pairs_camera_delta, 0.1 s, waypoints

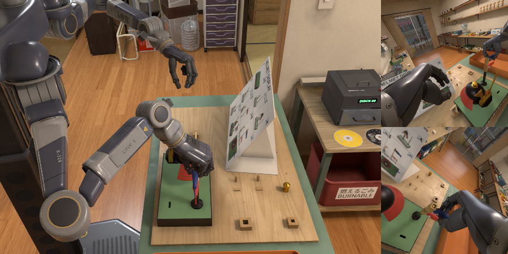R 15 124 991, -4 78 63, 100 4 1, 13, tips 15 32 124, 24 60 125, 6 60 125, -10 43 56, -22 42 51. L -25 -147 1203, 10 98 17, -91 2 43, 19, tips 15 -30 125, 24 -63 125, 6 -63 126, -10 -40 66, -21 -39 60. Base. Camera 975, -3 -78 -63

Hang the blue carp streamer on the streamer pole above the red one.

R: position x=+1 y=+12 z=+10 rotation rx=-0.2 ry=+0.5 rz=-0.2 grip=-13 thumb thumb_x=+1 thumb_y=+13 thumb_z=-3 index index_x=-1 index_y=-7 index_z=-2 middle middle_x=+0 middle_y=-6 middle_z=-2 ring ring_x=+1 ring_y=+0 ring_z=+0 little little_x=+0 little_y=+0 little_z=+0 | L: position x=+0 y=+0 z=+1 rotation rx=+0.6 ry=-0.3 rz=+0.0 grip=+1 thumb thumb_x=+0 thumb_y=+0 thumb_z=+0 index index_x=+0 index_y=+0 index_z=+0 middle middle_x=+0 middle_y=+0 middle_z=+0 ring ring_x=+0 ring_y=+0 ring_z=-1 little little_x=+0 little_y=+0 little_z=+0 | base forward=+0 left=+0 turn_left=+0.0
